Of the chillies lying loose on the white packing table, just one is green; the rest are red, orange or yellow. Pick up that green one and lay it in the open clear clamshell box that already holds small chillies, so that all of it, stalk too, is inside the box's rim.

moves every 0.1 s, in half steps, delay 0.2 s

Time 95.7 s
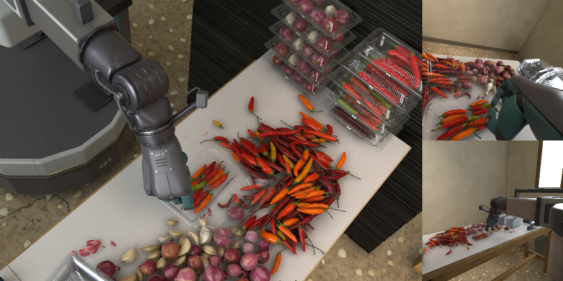C559 R506691337528596510513507401000t518538604i520555603m506532573r492529566l483531558e466641377

hold
hold
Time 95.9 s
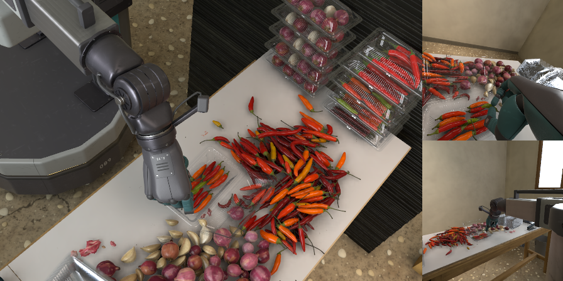C559 R506692337528596510513507401000t518538604i520555603m506532573r492529566l483531558e467642376

R499506498
R500514497
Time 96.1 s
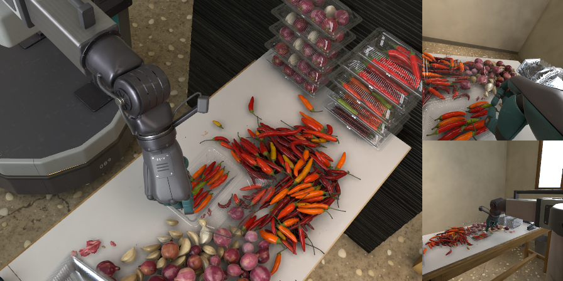C559 R507692337528596510513507401000t518538604i520555603m506532573r492529566l483531558e467642376

R500518497
R500516497503500500500
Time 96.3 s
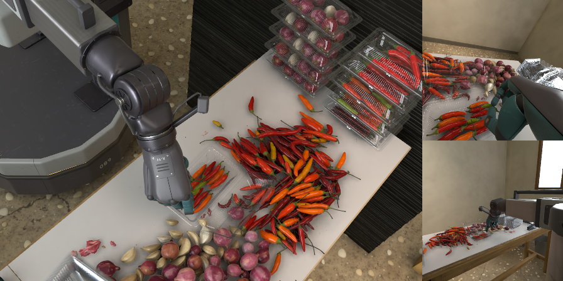C559 R507693337528596510513507401000t518538604i520555603m506532573r492529566l483531558e467643376

R500512497
R500510500
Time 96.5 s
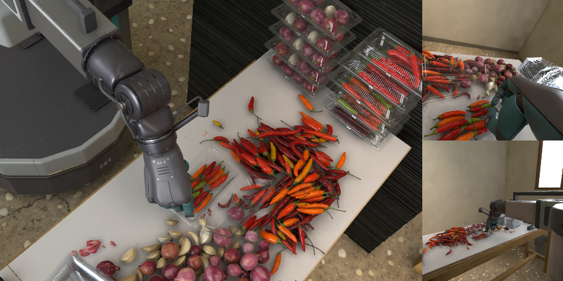C559 R507695336528596510513507401000t518538604i520555603m506532573r492529566l483531558e467645376

R498506501
R497504500
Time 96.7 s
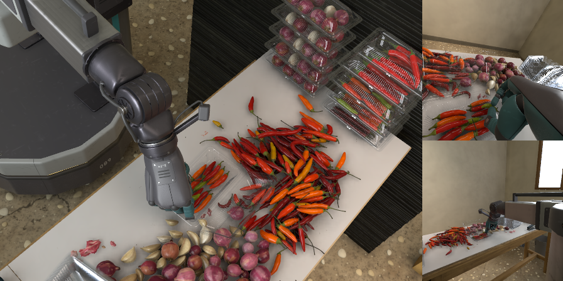C559 R507696336527596511513508401000t518538604i520555603m506532573r492529566l483531558e468646375

hold
hold
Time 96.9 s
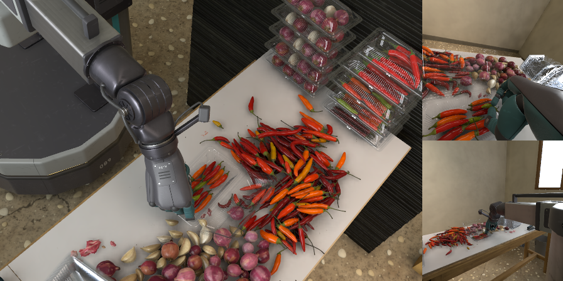C559 R507697336527596511513508401000t518538604i520555603m506532573r492529566l483531558e468647375

hold
Rt500502499i500498499r500500499
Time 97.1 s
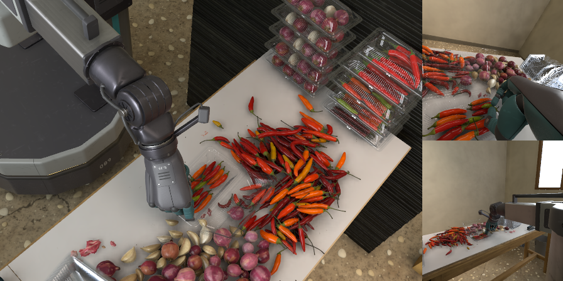C559 R507698336527596511513508401000t518538604i520555603m506532573r492529566l483531558e468647375

Rt499500500i500500499r500500501l500500501
Rt500499500i500501500r499500500l499500500
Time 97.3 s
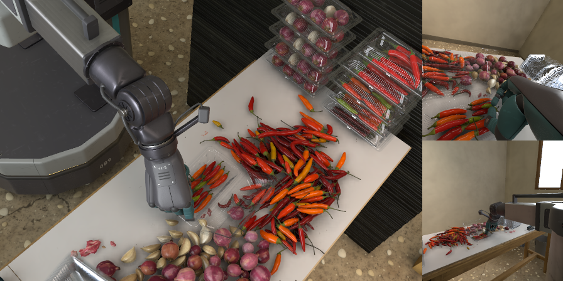C559 R507698336527596511513508401000t518538604i520555603m506532573r492529566l483531558e468647375

Rr500500499l501500500
Rt500498500i500501501r500500499l501500500
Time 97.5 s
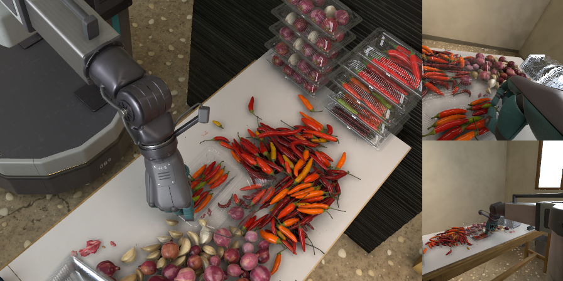C559 R507698336527596511513508401000t518538604i520555603m506532573r492529567l483531559e468647375

Rt500498500i500502501l501500500
Rt500495500i499505501m500500501r500500501l500500501
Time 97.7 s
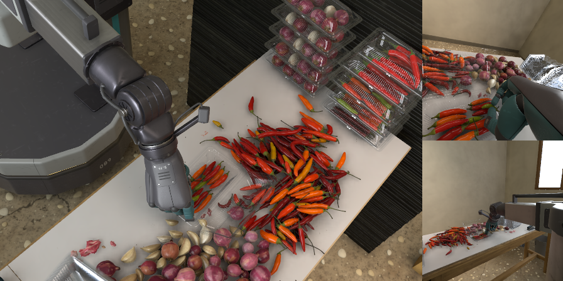C559 R507698336527596511513508401000t518537604i520555603m506532573r492529567l483531558e468647375

Rt500495501i499507501m500501507r500500503l500499504
Rt500498500i499505501m500502509l499501509
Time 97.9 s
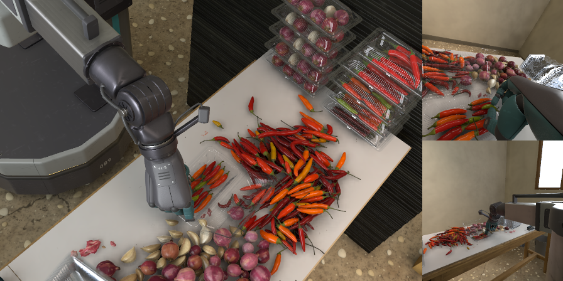C559 R507698336527596511513508401000t518536604i520556603m506532573r492529567l483531558e468647375

Ri499503501m500503509r500500503l499501506
Ri499501500m500503507r499501503l500501505
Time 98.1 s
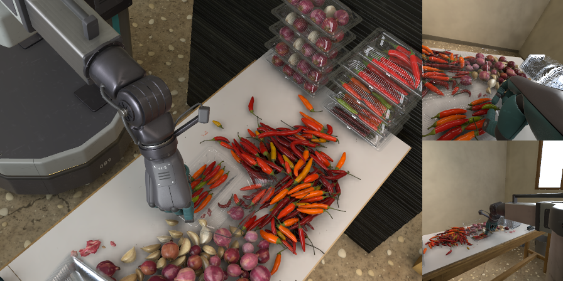C559 R507698336527596511513508401000t518532604i519560604m506533575r492529568l483531559e468647375

Rm500502505r499501503
Rr499501503l500501502
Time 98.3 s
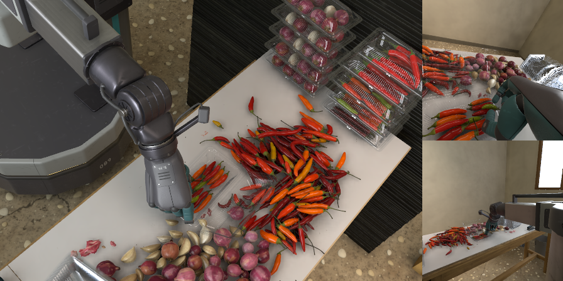C559 R507698336527596511513508401001t518532604i519563605m507534581r492529571l482531564e468647375

Rr500501503l500501502
Rm500500501r500501503l500501502
